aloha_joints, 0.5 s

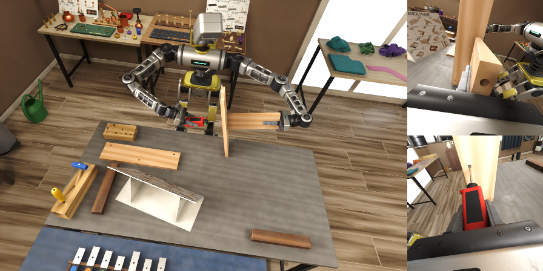R joints 70 39 -80 97 135 -36 110, 458 32 948, 1 95 -30, 100 0 5, 42. L joints 82 67 -85 45 166 -109 82, 451 406 1026, 2 -98 -19, -100 -2 0, 18. Torso joints 350. Base. Camera 1333 105 1921, -63 -2 -78, -12 99 8
[1.432, 1.161, -1.484, 0.793, 2.901, -1.897, 1.435, 0.16, 1.220, 0.682, -1.397, 1.684, 2.364, -0.637, 1.926, 0.38, 0.350, 0.000, 0.000, 0.000]

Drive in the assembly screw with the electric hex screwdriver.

[1.441, 1.156, -1.489, 0.823, 2.879, -1.884, 1.430, 0.00, 1.238, 0.651, -1.412, 1.673, 2.369, -0.631, 1.973, 0.01, 0.350, 0.000, 0.000, 0.000]
